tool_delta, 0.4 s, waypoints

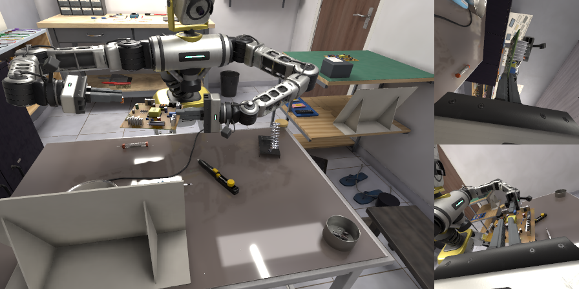R -257 270 608, 94 16 31, 29 12 -95, 8. L -102 342 651, -99 0 -10, 0 -100 0, 1. Base. Camera 1242, 2 57 82, 100 -3 0

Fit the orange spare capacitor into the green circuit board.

R486496535504509484492 L500500500500500500499 B500500500
